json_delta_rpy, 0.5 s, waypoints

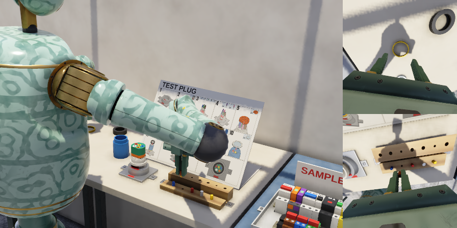R 398 -221 79, 1 1 -100, 31 -95 0, 9. L 444 398 76, 0 1 -100, -19 -98 -1, 64. Base. Camera -456 -1060 748, 64 67 -37, 73 -69 2

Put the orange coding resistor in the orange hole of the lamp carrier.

{"right": {"position": {"x": -21.0, "y": 133.1, "z": 69.7}, "rotation": {"roll": -0.4, "pitch": 0.3, "yaw": 0.5}, "grip": 0.06}, "left": {"position": {"x": 0.2, "y": 0.3, "z": -0.2}}, "base": {"forward": 0.0, "left": 0.2, "turn_left": 0.0}}
